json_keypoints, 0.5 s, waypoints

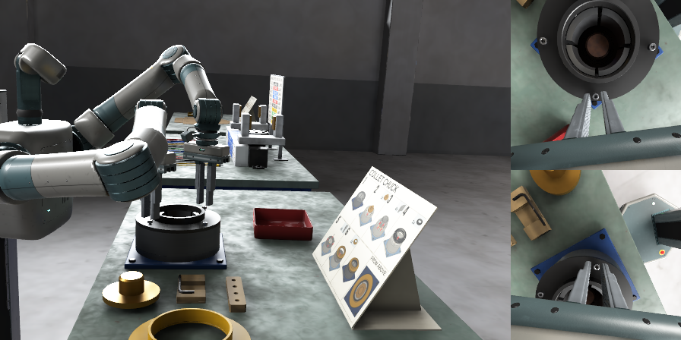R 415 -90 132, 0 0 -100, -89 45 0, 21. L 529 78 131, 0 0 -100, -92 40 0, 21. Base. Camera 757 -1365 520, -6 98 -20, 100 7 5
{"right": {"points": [414.7, -89.8, 252.0, 433.1, -99.4, 132.0, 396.8, -81.2, 131.9]}, "left": {"points": [530.1, 78.8, 251.2, 510.9, 86.4, 131.2, 548.1, 70.3, 131.1]}, "base": [0.0, 0.0, 0.000]}

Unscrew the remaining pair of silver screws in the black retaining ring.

{"right": {"points": [443.4, -103.6, 256.4, 439.9, -123.4, 136.4, 447.2, -83.5, 136.4]}, "left": {"points": [501.6, 91.4, 255.8, 503.1, 111.7, 135.9, 498.9, 71.4, 135.8]}}
